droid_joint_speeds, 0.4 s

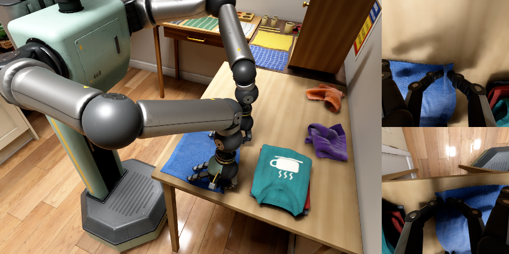R joints 99 16 -116 81 -68 12 -25, 582 -93 820, 0 0 -100, -100 -1 0, 5, tips 0 -12 145, 23 103 129, 0 10 146, -23 101 131. L joints 104 18 -125 86 -60 15 -21, 578 126 820, 0 0 -100, 100 1 0, 5, tips 0 12 145, 23 -102 129, 0 -10 146, -23 -103 129. Torso joints 675. Base. Camera 659 -524 1508, -28 66 -70, 92 40 1

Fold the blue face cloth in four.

[0.00, 0.01, 0.00, 0.02, 0.00, -0.01, 0.01, 1.00, 0.000, -0.004, 0.001, 0.000, 0.000, 0.000, 0.000, -0.011, -0.001, 0.000, 0.000, 0.000, 0.00, 0.01, 0.00, 0.02, 0.00, -0.01, 0.01, 1.00, 0.000, 0.002, 0.001, 0.000, 0.000, 0.000, 0.000, 0.013, -0.001, 0.000, 0.000, 0.000, 0.000, 0.000, 0.000, 0.000]
